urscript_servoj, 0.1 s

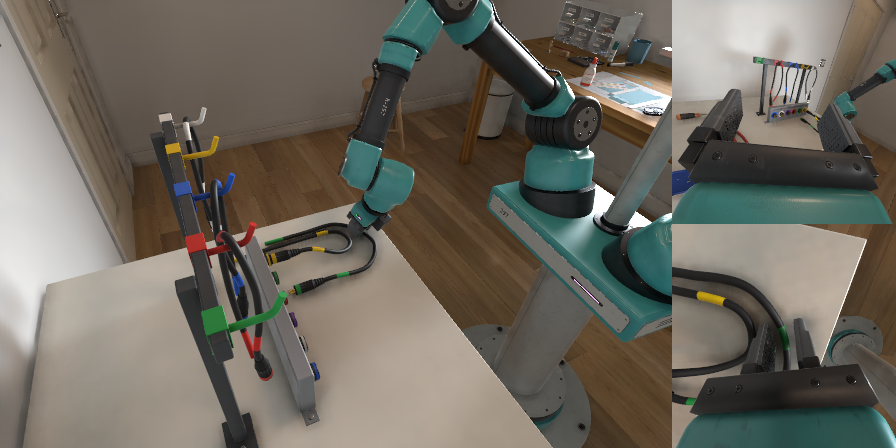R joints -5 46 107 108 -46 128, 561 -204 20, 18 -38 -91, -90 -44 1, 26. L joints 56 3 135 96 93 24, 348 405 339, 85 -46 28, -47 -88 0, 94. Camera 864 480 665, -25 -72 -65, -94 33 1
servoj([-0.0879, 0.7983, 1.8639, 1.8909, -0.8053, 2.2306]) # right
rq_move(185) # right
servoj([0.9775, 0.0507, 2.3569, 1.6696, 1.6204, 0.4225]) # left
rq_move(0) # left

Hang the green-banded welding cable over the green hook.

servoj([-0.0895, 0.7993, 1.8629, 1.8922, -0.8060, 2.2309]) # right
rq_move(255) # right
